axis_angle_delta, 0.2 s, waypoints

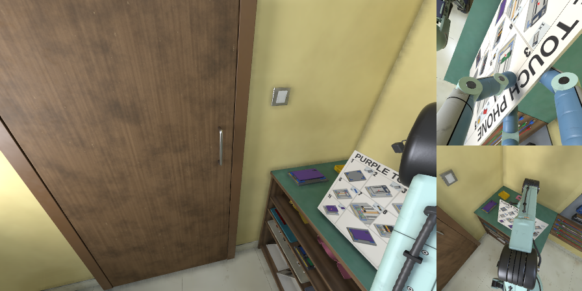R 39 -481 284, 0 0 -100, -31 -95 0, 16, tips 0 1 143, 18 14 150, -19 14 150. Base. Head -33 29. Camera 61 161 620, 74 -47 -48, -54 -84 0

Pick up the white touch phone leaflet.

position: -1.7 0.6 0.5; rotation: 0.90 0.10 -0.43 0.1; gripper: 1.7; thumb: 0.0 1.8 -1.3; index: -0.4 -1.0 -0.2; middle: 0.5 -0.8 -0.2
base: 0.0 0.0 0.0
